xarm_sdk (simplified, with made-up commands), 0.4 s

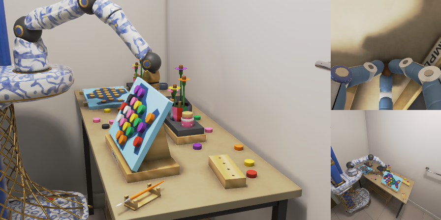R 489 -364 21, 0 1 -100, 99 -11 0, 9, tips 0 -12 146, 11 7 146, -11 6 146. Base. Camera 142 -1730 535, 27 91 -30, 96 -28 -1
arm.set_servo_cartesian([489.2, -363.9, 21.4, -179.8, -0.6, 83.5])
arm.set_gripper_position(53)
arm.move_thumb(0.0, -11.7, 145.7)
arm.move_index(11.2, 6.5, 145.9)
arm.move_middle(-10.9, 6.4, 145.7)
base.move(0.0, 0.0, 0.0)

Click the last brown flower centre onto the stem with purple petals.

arm.set_servo_cartesian([500.0, -304.9, 72.9, -179.8, -0.6, 83.5])
arm.set_gripper_position(0)
arm.move_thumb(0.0, -1.4, 140.6)
arm.move_index(-4.7, -2.3, 136.6)
arm.move_middle(3.6, -1.6, 137.2)
